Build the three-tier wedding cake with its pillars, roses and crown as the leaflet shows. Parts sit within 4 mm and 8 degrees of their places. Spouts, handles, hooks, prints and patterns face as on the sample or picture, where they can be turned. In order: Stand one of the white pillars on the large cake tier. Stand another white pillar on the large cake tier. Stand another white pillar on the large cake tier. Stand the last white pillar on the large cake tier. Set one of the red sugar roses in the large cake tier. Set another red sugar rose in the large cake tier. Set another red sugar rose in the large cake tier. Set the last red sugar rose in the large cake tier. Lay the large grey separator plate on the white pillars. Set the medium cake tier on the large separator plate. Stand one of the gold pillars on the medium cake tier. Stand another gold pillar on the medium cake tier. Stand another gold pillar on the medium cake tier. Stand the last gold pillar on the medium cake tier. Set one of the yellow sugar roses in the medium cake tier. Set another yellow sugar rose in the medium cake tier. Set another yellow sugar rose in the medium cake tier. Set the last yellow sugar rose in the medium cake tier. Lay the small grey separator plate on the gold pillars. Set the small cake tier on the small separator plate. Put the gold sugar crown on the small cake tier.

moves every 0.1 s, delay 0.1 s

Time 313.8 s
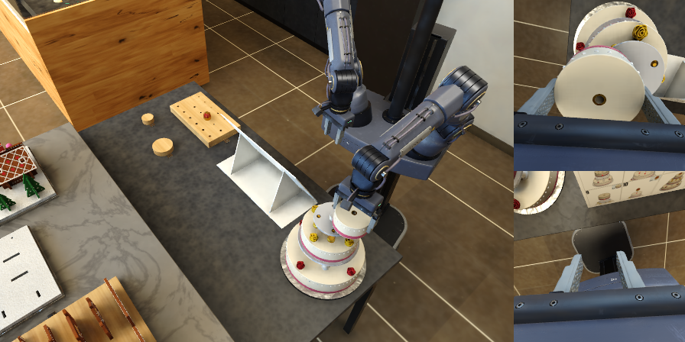C549 R570736488500600500446500584046e566633553 L570734402500600500430500572105e633652444

L489497512500503500500
L480498520500506500500
L476502524500507500500
L481507520500505500500
L491510511500503500500
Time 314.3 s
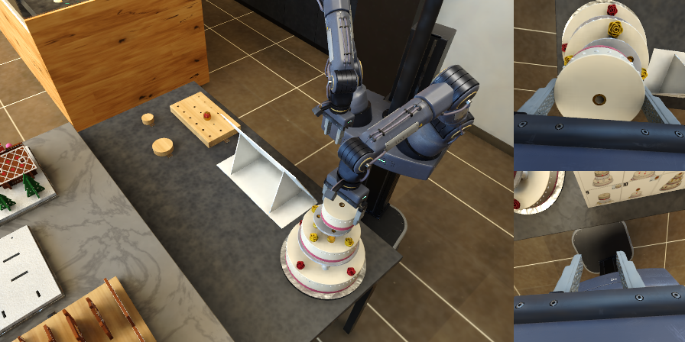C549 R570736488500600500446500584046e566633553 L562735411500600500436500577105e629652446

L498507504
hold
hold
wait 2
L501503500
L501507500
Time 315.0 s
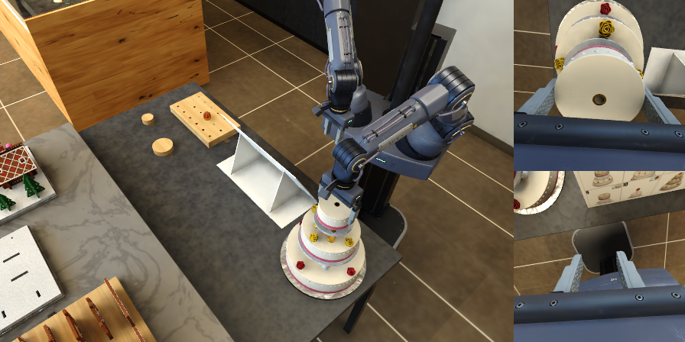C549 R570736488500600500446500584046e566633553 L561737412500600500438500578105e627653447

L501510500
L501509500
hold
hold
hold
